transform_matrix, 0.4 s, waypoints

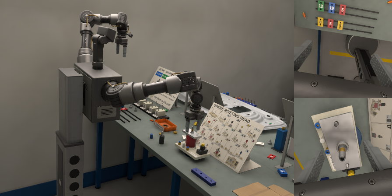R 543 -339 151, 0 0 -100, 100 7 0, 75. L 390 419 461, 0 0 -100, 0 -100 0, 110. Base. Camera -649 -1840 961, 47 82 -32, 88 -47 7
right matrix: -0.066 0.998 0.001 0.543 0.998 0.066 0.002 -0.339 0.002 0.001 -1.000 0.151; gripper: 0.075
left matrix: 1.000 0.001 0.001 0.390 0.001 -1.000 -0.001 0.419 0.001 0.001 -1.000 0.461; gripper: 0.110
base: 0.000 0.000 0.000

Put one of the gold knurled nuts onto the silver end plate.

right matrix: -0.066 0.998 0.003 0.551 0.998 0.066 0.002 -0.298 0.002 0.003 -1.000 0.206; gripper: 0.042
left matrix: 1.000 0.001 0.002 0.389 0.001 -1.000 -0.001 0.419 0.002 0.001 -1.000 0.461
